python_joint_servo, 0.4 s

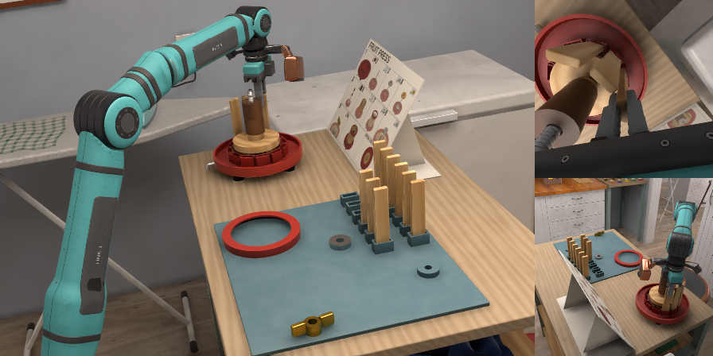R joints -49 22 65 0 93 73, 601 611 160, 0 0 -100, 41 91 0, 10. Base. Camera 486 -1265 820, 5 90 -43, 99 -11 -11
arm.servo_j([-0.847, 0.389, 1.127, -0.002, 1.625, 1.273])
arm.gripper.move(0.010)
base.move(0.000, 0.000, 0.000)

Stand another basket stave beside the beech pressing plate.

arm.servo_j([-0.848, 0.388, 1.130, -0.002, 1.625, 1.274])
arm.gripper.move(0.025)
